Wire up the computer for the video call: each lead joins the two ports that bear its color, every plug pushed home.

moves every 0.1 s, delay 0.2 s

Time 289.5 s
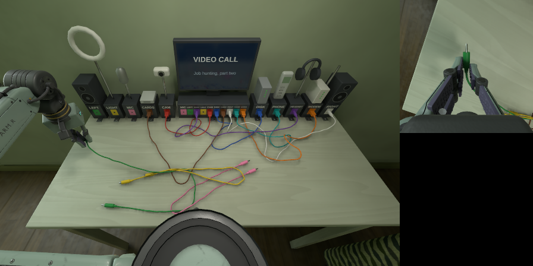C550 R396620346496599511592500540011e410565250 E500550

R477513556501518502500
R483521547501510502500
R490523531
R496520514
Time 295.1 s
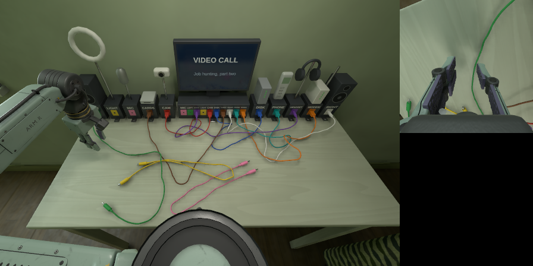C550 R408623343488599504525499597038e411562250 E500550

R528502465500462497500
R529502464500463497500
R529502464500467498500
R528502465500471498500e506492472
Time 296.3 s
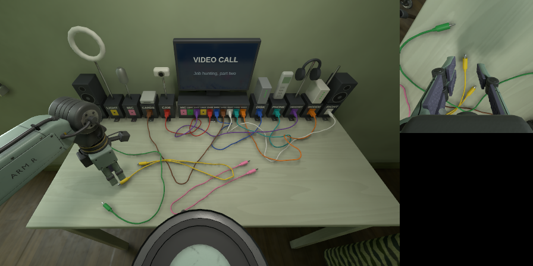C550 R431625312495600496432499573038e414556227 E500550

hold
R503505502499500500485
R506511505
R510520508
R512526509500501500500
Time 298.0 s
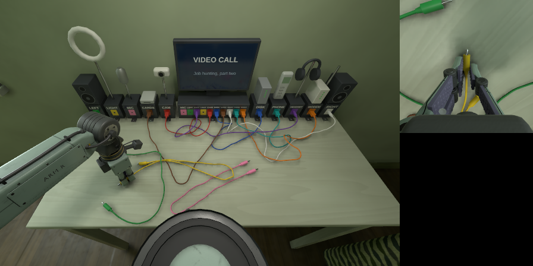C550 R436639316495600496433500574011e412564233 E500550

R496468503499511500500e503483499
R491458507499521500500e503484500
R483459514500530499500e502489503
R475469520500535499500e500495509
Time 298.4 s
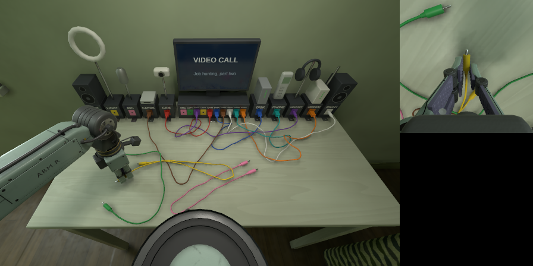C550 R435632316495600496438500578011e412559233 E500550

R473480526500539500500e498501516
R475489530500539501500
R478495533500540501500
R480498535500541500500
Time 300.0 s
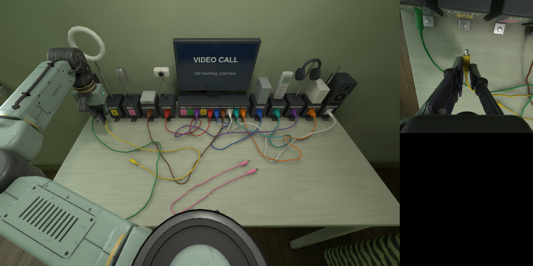C550 R405622374500600505600499507011e417569281 E500550

R499511504
hold
hold
hold
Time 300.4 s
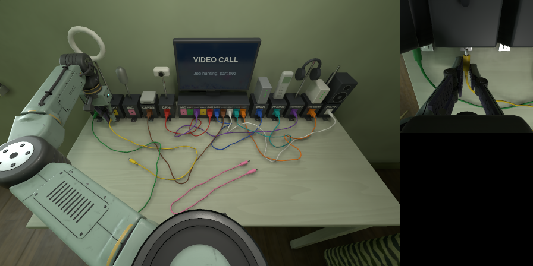C550 R403630381500600505600500500011e420573289 E500550

hold
hold
R500500501500499500490
R500499503
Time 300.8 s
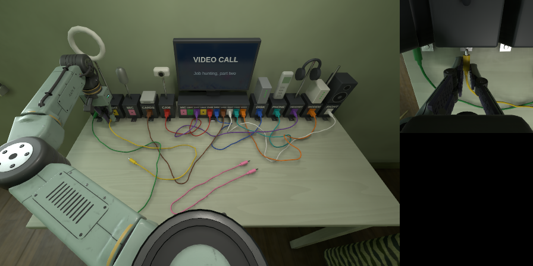C550 R403630381500600506600500500011e420574289 E500550

R500499504501499500500
R500499504
R500500504
R501500506
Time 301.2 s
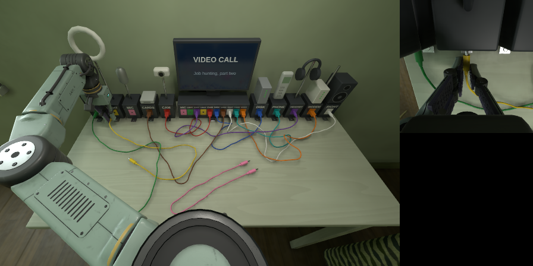C550 R403630382500600506600500502010e420574290 E500550

R501501506
R500500506
R500500506501500500500
R500500507502500500500
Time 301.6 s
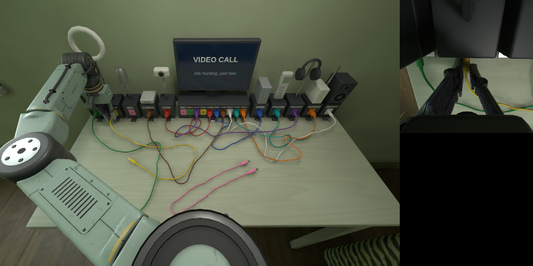C550 R403630384500600506600500502010e422574292 E500550

R500500508
R500500509502500501500
R500500509
R500500511
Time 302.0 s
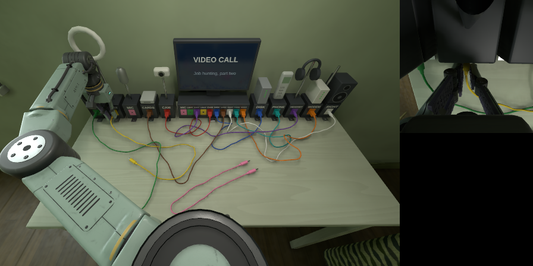C550 R403630386500600507600500502010e423574294 E500550

R500500512
R500501501500500500500
R500501500502500500500
hold
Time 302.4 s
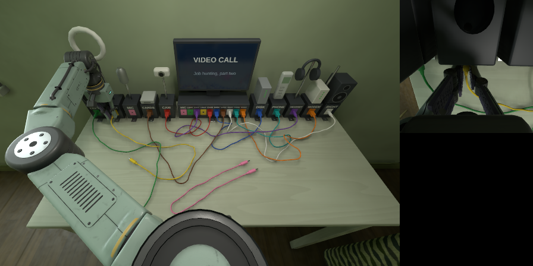C550 R403630387500600505600500502010e424574296 E500550

hold
hold
hold
R501500501502500501510
R501498501502500501506
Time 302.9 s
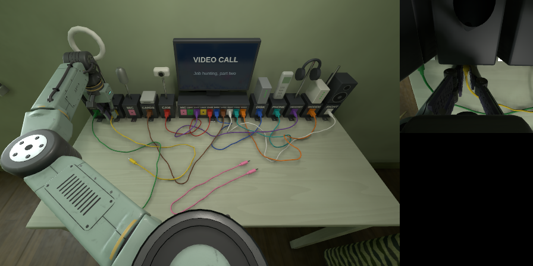C550 R403630386500600506600500502010e423574294 E500550

R500493498
R500486493500500500521
R502481478500496500500
R507481464500490499500e482489461
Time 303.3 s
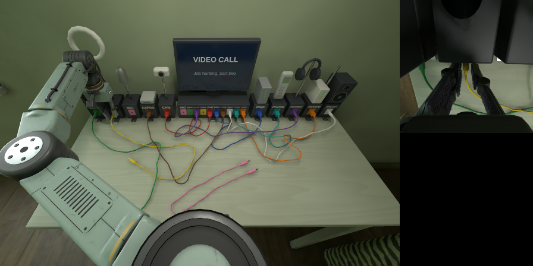C550 R403628386499600508600501502016e422574293 E500550

R516487454500480499500
R526497453499473499500
R531501454499469499500
R532504454499466498500e490498460
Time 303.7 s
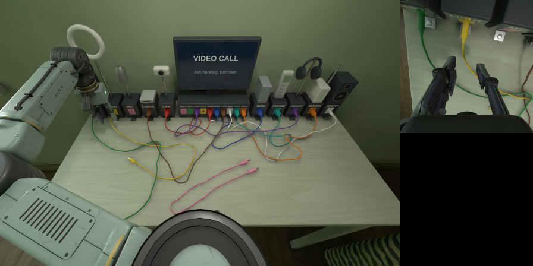C550 R408621371497600508597501522038e416569278 E500550

R532504455499465498500e493496462
R532504456499467498500
R531505457499471498500
R530503459499476498500
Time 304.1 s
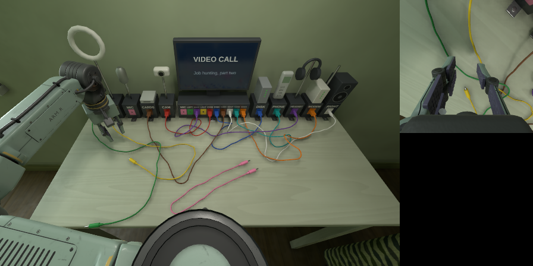C550 R421623352495600506576500565038e411568260 E500550

R523502468499485498500
R515502480499492499500
R507502491e500496494
R502501497e500497499
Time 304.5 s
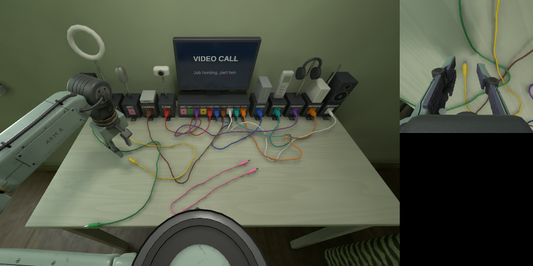C550 R432623337495600505554499584038e410569248 E500550

hold
hold
hold
Re499509500
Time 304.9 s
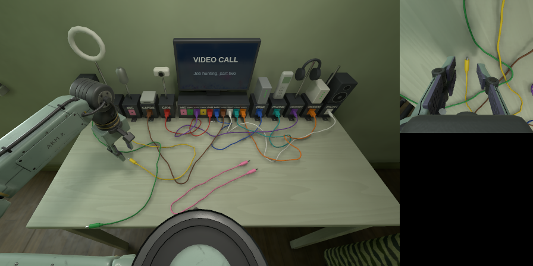C550 R433625335495600504553499585038e410569246 E500550

Re499518503
Re499523503
R500500498500499500500
R499500491499497500500
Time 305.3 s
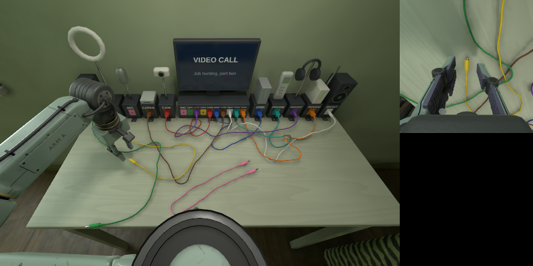C550 R433625335495600504553499585038e410573247 E500550

R498499480499492500500
R497499467499484500500e502496470
R497499457499476500500e504496460
R496498452500471499500e507500452
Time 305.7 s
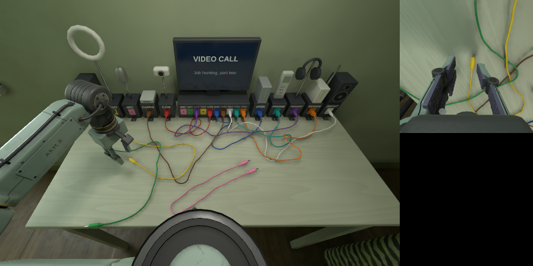C550 R433624329495600503545500589038e410576243 E500550

R496498451500470499500e510502450
R496499452499473499500e512503452
R497500457499478499500e513509459
R497499468499486499500
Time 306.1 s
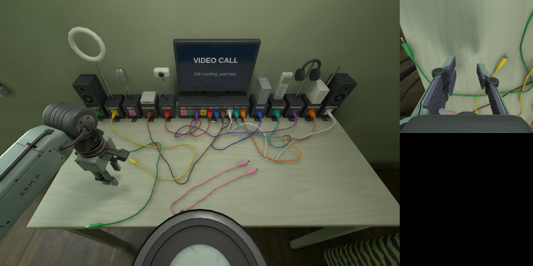C550 R431624309495600501506499600038e413576224 E500550

R498500482499494499500
R499499492
hold
hold
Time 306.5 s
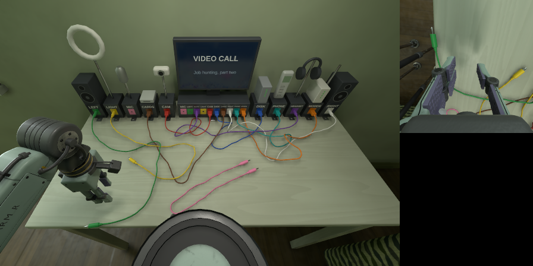C550 R430623297496600500488500599038e417578210 E500550

hold
Re499513503
Re499526506
Re499532508
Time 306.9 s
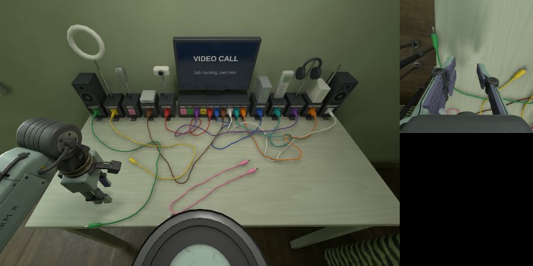C550 R430623297496600499488500599038e418578210 E500550

Re500533510
Re500525508
hold
hold
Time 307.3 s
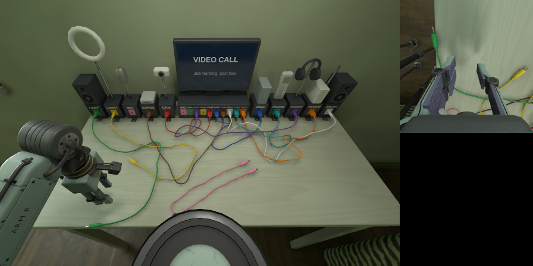C550 R430624297496600499488500599038e417591213 E500550

hold
hold
B498501500
B490506501
B477513502
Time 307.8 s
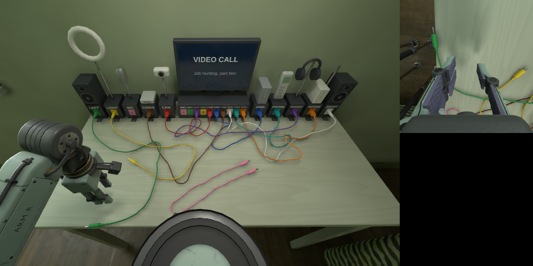C550 R430623297496600499488500599038e417593214 E500550

B465520502
B459524503
B463522502
B474515502
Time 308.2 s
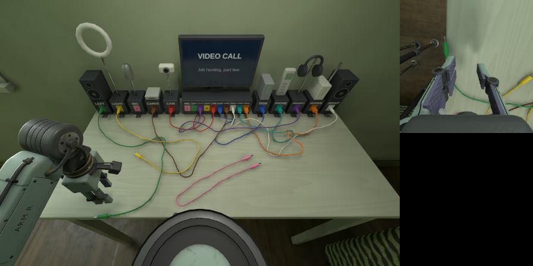C550 R430624297496600499488501599038e417593214 E500550

hold
hold
hold
hold
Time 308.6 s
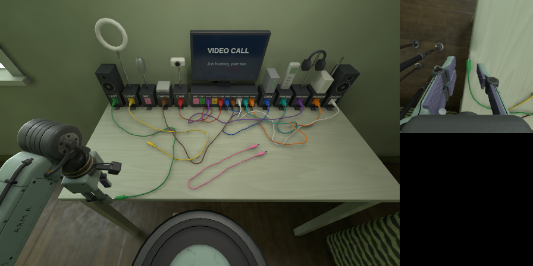C550 R430623297496600500488500599038e418594214 E500550

hold
hold
R501501500500500500488
R504505501e500492498
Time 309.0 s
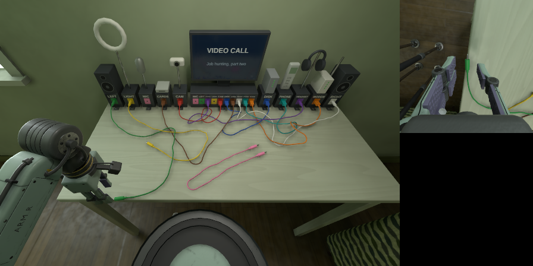C550 R430623297496600499488500599038e417593214 E500550

R508511503e499484496
R514520505e498479496
R518527506500499501500e497478499
R513526505e498481501
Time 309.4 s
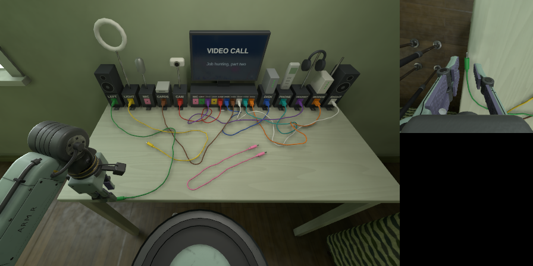C550 R432627298496600499488500599026e417590213 E500550

R507521502e500493500
R502514500e501502498
R500509500501500499474
hold
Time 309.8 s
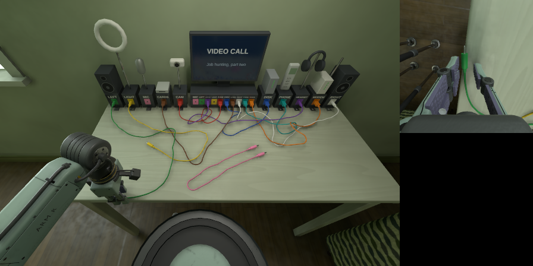C550 R437638300495600499487501599026e416584214 E500550

R500501500500500500500
R500500500
hold
hold
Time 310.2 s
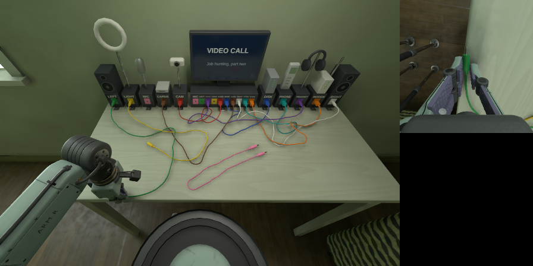C550 R437639300496600499487500599011e417585213 E500550

hold
hold
hold
hold
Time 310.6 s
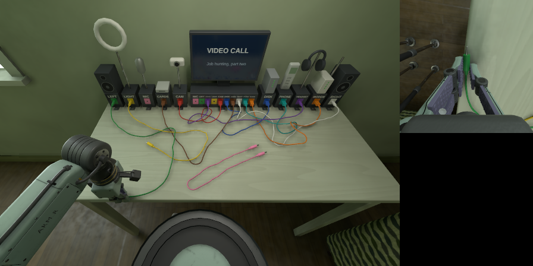C550 R437639300496600499487500599011e417585213 E500550

R500492500500500500505
R502481501500501500500
R509468506500506500500e494478511
R519460513500511500500e492460520
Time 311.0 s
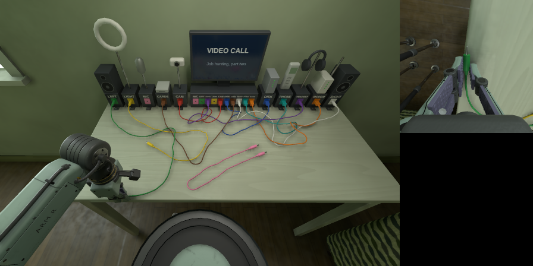C550 R437637300496600499487500599011e417584213 E500550

R535468524500517500500e489461540
R547482532500521500500e487475557
R554493537500524499500e488490568
R554496537500526499500e493494571
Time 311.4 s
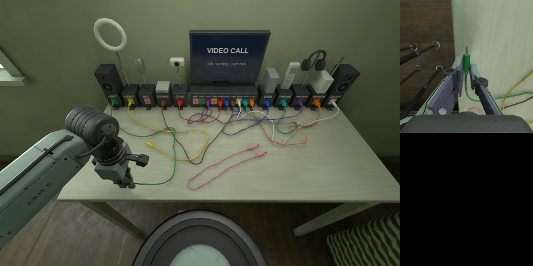C550 R448623307495600500506500600011e413571222 E500550

R553497537500528499500e500495574
R551497537500529499500
R548498541500530499500
R542499544501529499500
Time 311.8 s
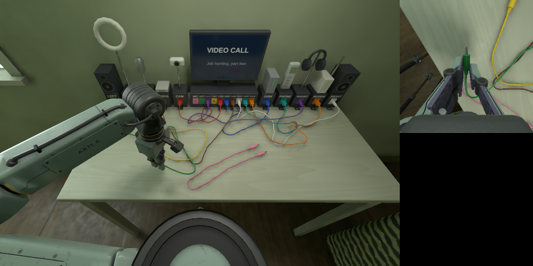C550 R471620323496600501544501590011e410566253 E500550

R535499550501530499500e520500559
R528500555501530500500
R521501560501530500500
R517502561501528500500
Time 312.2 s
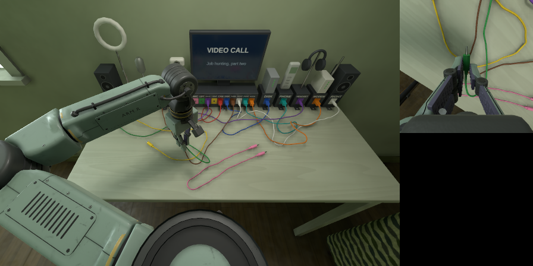C550 R487620342497600502578501562011e417566282 E500550

R514502562501527500500e528503541
R514503563501525500500e531501539
R515503564501523500500e534503538
R514505563501519500500e537506537
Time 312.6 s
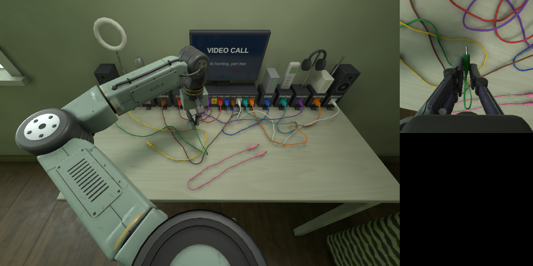C550 R495620368499600503597501525011e429568302 E500550

R512512558502513500500e536507532
R508520548502508500500e532510526
R504522531e519510514
R500519516
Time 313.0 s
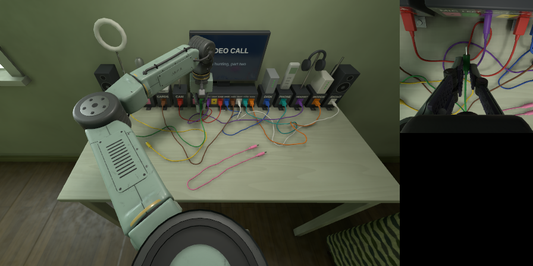C550 R502624393500600503600500501011e445570319 E500550

R497512505
hold
hold
hold
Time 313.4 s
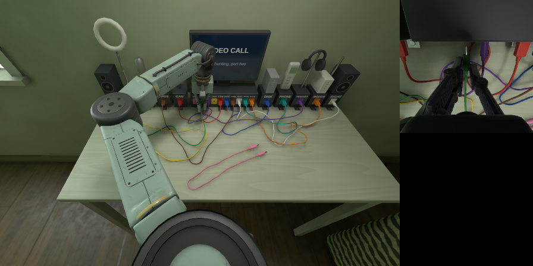C550 R503630399500600504600500499011e451573323 E500550

R499500500500500500490
R499500502500499500500
R500499504500497500500
R500499505
R500500505
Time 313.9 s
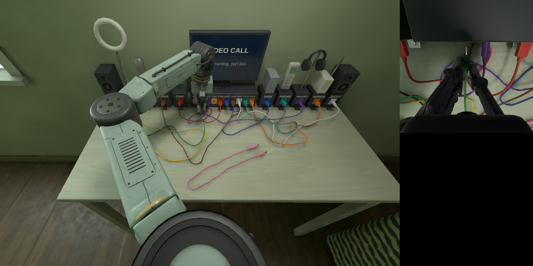C550 R502630400500600504600500500011e451573323 E500550

R500500506
R500500506
R500500506501500501500
R500501505
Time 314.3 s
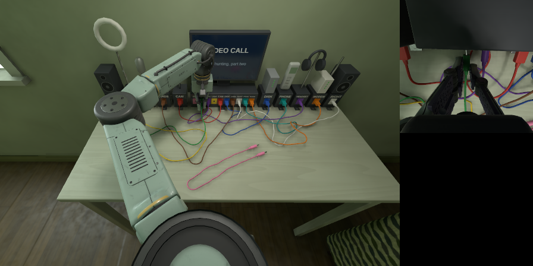C550 R502630402500600504600500502010e453574324 E500550

R499500506
R499500507501500500500
R499500507
R499500507502500500500
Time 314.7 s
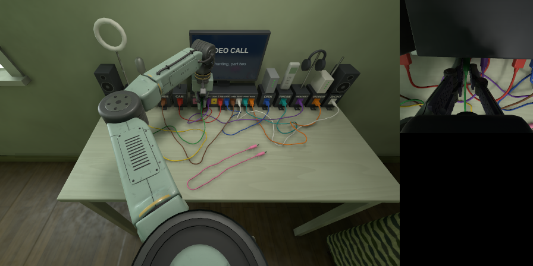C550 R502630404499600505600501502010e454574325 E500550

R499500508
R499500509
R499500510
R499500512
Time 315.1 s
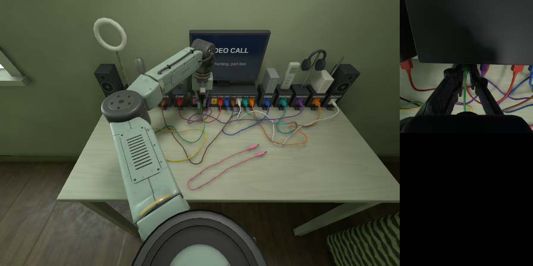C550 R502630406499600505600501501010e456574326 E500550

R500501501501500500500
R500501500503500500500
hold
hold
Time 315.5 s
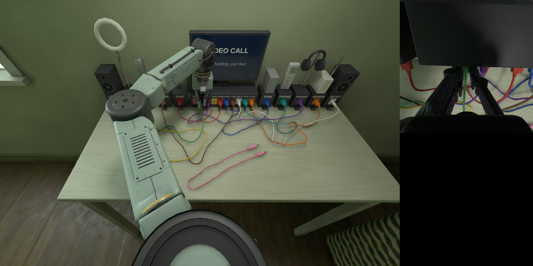C550 R502630407499600503600501502010e457574327 E500550

hold
hold
R500499501501499499510
R500498500501500499506
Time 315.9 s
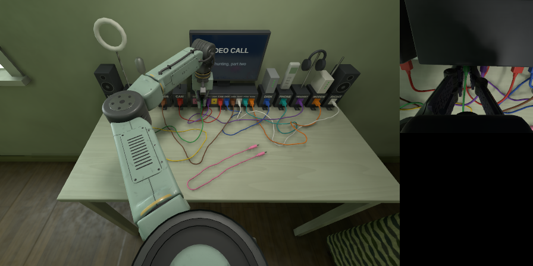C550 R502630406499600505600501502010e456574326 E500550

R499493497
R499486493500500500521
R495481480500496500500
R489480466500493499500e471489481
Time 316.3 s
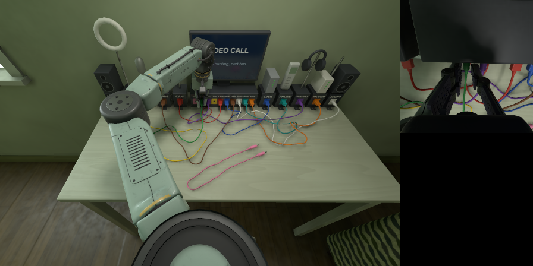C550 R502628405500600506600500502017e455574325 E500550

R474487460500487499500e460492470
R460495459500481500500e456497463
R452502461499477500500e458501460
R450502463498475499500e462500459
